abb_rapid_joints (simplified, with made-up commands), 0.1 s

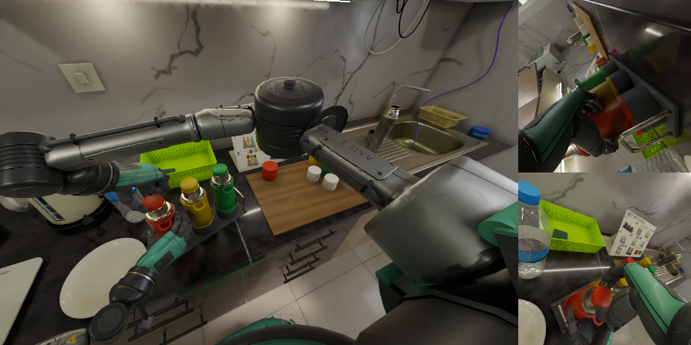R joints 98 -5 -95 84 67 -108 126, 440 101 219, 1 0 -100, 75 -66 0, 37, tips 11 20 124, 25 71 125, 6 73 125, -10 43 56, -22 42 51. L joints 59 60 -108 126 -56 -49 31, 432 98 106, 98 11 -17, -11 99 1, 61, tips 15 -8 125, 21 -84 125, 4 -85 125, -12 -85 122, -27 -84 109. Torso joints 347. Base. Head -23 40. Camera 94 -32 551, 68 -30 -67, -39 -92 1
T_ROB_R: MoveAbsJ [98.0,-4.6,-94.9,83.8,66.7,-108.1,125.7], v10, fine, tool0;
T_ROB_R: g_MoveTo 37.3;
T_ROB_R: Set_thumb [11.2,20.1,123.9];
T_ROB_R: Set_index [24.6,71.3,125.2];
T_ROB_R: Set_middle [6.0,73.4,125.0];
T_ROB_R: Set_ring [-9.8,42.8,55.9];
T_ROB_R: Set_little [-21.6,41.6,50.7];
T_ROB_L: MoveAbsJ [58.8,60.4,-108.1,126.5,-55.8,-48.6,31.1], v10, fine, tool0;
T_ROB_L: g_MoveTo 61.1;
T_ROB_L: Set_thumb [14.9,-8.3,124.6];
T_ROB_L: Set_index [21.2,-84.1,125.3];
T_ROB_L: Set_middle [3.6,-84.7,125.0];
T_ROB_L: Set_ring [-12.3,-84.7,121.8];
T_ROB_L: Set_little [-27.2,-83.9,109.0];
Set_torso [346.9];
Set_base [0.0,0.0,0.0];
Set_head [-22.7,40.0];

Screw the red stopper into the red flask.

T_ROB_R: MoveAbsJ [98.0,-4.8,-94.7,83.4,67.0,-108.6,126.1], v20, fine, tool0;
T_ROB_R: g_MoveTo 37.1;
T_ROB_R: Set_thumb [11.3,19.2,123.8];
T_ROB_R: Set_index [24.4,72.4,125.2];
T_ROB_R: Set_middle [6.0,74.0,125.5];
T_ROB_R: Set_ring [-9.8,41.8,55.9];
T_ROB_R: Set_little [-21.5,41.4,51.1];
T_ROB_L: MoveAbsJ [58.6,60.0,-107.9,126.5,-55.1,-49.6,30.8], v20, fine, tool0;
T_ROB_L: g_MoveTo 46.3;
T_ROB_L: Set_thumb [16.8,-36.4,120.6];
T_ROB_L: Set_index [20.6,-70.6,124.3];
T_ROB_L: Set_middle [3.6,-77.1,123.9];
T_ROB_L: Set_ring [-11.5,-80.3,121.4];
T_ROB_L: Set_little [-27.2,-81.9,109.1];
Set_base [0.0,0.1,0.0];
